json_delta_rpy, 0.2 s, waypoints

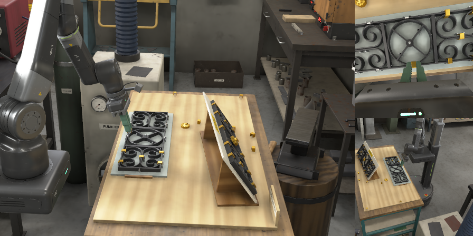R 354 250 72, 28 0 -96, -3 -100 0, 11. Base. Camera 577 -1251 858, -3 90 -44, 100 4 3

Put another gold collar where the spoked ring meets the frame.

{"arm": {"position": {"x": -6.6, "y": 5.0, "z": -8.4}, "rotation": {"roll": -0.2, "pitch": 0.6, "yaw": 1.8}, "grip": 0.00}, "base": {"forward": 0.7, "left": 0.1, "turn_left": 0.0}}
